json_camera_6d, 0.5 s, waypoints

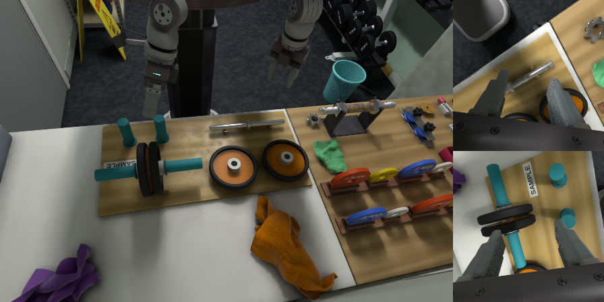R -191 -119 665, -34 72 61, -13 -68 72, 70. L 169 -228 828, -10 53 84, 84 50 -22, 55. Base. Camera 744, 10 -53 -84
{"right": {"position": [-0.191, -0.119, 0.665], "rotation": [-0.931, -0.164, -0.325, -0.134, -0.676, 0.725], "gripper": 0.070}, "left": {"position": [0.169, -0.228, 0.828], "rotation": [0.540, -0.683, 0.492, 0.836, 0.502, -0.221], "gripper": 0.055}, "base": [0.000, 0.000, 0.000]}

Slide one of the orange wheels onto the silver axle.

{"right": {"position": [-0.105, -0.066, 0.702], "rotation": [-0.676, 0.197, -0.710, -0.686, -0.521, 0.508], "gripper": 0.070}, "left": {"position": [0.154, -0.185, 0.849], "rotation": [0.772, -0.493, 0.402, 0.628, 0.691, -0.358], "gripper": 0.055}, "base": [0.000, 0.000, 0.000]}
